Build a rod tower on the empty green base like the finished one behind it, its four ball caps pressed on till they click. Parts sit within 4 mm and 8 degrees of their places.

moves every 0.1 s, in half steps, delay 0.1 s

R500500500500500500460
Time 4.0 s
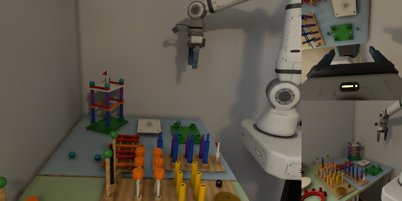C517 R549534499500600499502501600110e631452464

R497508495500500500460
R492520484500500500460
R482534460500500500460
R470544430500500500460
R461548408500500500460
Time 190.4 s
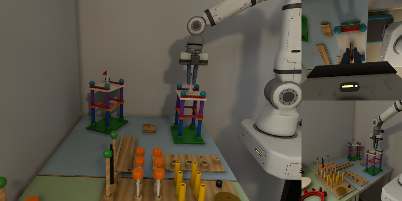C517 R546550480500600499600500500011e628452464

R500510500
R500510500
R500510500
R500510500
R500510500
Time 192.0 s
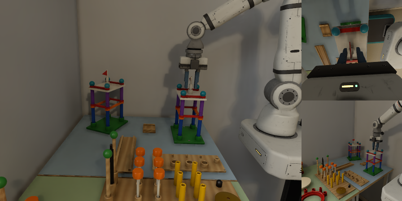C517 R546554480500600499600500500028e625452464

hold
R500486500
R500466500
R500434500
R500412500500500500540
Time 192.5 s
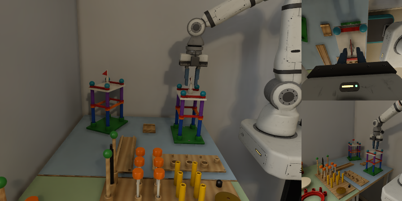C517 R546550480500600499600500500028e627452464

R500400500500500500540
R502402499500500500540
R500418500500500500540
R500440500500500500532
R500466500
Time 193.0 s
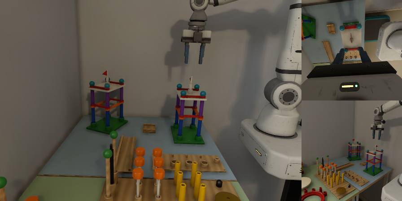C517 R546527480500600499600500500052e635451463

R500484500
hold
hold
hold
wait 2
R499500480500500500540
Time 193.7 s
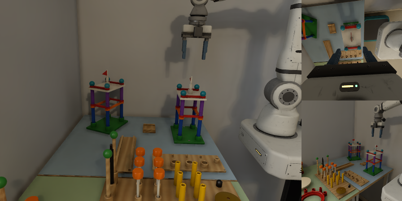C517 R546523480500600499600500500070e636451462

R500500455
R500498420
R499498395
R498498380500500500500
R498500380
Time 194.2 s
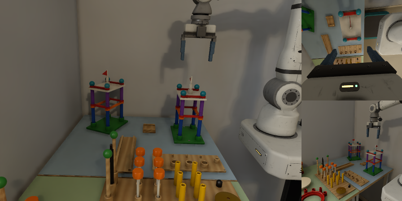C517 R546523462500600500600500500101e637452463

R499500395
R498500416
R499500445
R500500469
R500500487
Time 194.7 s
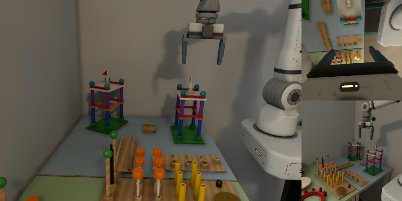C517 R546523441500600500600500500110e634451463

hold
hold
hold
hold
hold
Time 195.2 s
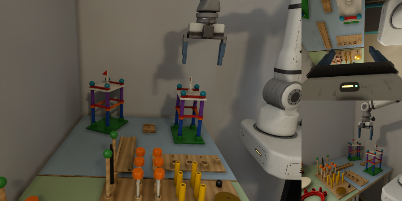C517 R546523440500600500600500500110e634451463

hold
hold
hold
hold
hold
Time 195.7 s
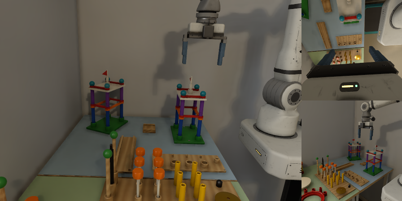C517 R546523440500600500600500500110e634451463

done
